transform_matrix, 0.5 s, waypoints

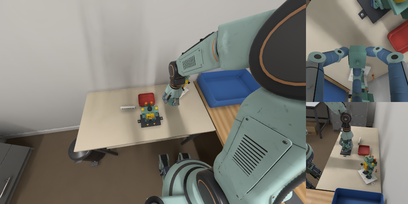R 379 71 164, 0 -1 -100, 91 41 0, 37, tips 0 -26 146, 23 13 146, -23 13 146. Base. Camera 42 206 705, 53 -3 -85, -6 -100 0
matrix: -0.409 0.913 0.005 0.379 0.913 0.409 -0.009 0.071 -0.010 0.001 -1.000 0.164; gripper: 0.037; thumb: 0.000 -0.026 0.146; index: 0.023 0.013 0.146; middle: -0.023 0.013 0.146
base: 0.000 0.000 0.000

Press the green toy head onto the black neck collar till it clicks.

matrix: 0.082 0.997 -0.008 0.344 0.997 -0.082 0.003 0.162 0.003 -0.008 -1.000 0.225; gripper: 0.022; thumb: 0.000 -0.018 0.144; index: 0.013 0.008 0.143; middle: -0.015 0.009 0.142
